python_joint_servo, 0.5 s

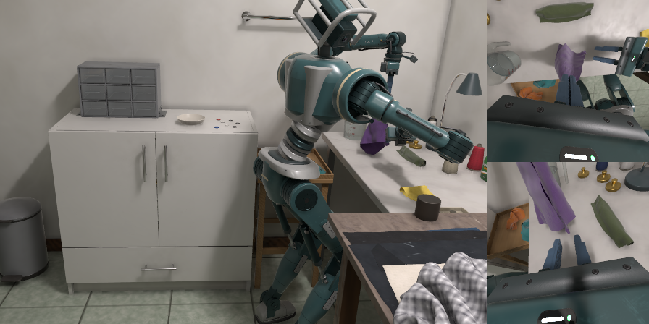R joints 58 48 -83 125 49 -32 17, 395 1 879, 32 78 -54, 92 -38 0, 25. L joints 111 33 -89 100 -70 98 -146, 427 108 1066, 0 -1 -100, -58 -82 1, 2. Torso joints 348. Base. Camera -842 -1400 1416, 36 87 -35, 93 -37 4
right.servo_j([1.013, 0.845, -1.446, 2.189, 0.860, -0.553, 0.290])
right.gripper.move(0.025)
left.servo_j([1.936, 0.569, -1.552, 1.744, -1.223, 1.719, -2.553])
left.gripper.move(0.002)
torso.move(0.348)
base.move(0.000, 0.000, 0.000)

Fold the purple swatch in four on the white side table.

right.servo_j([1.000, 0.763, -1.439, 2.126, 0.829, -0.571, 0.304])
right.gripper.move(0.021)
left.gripper.move(0.001)
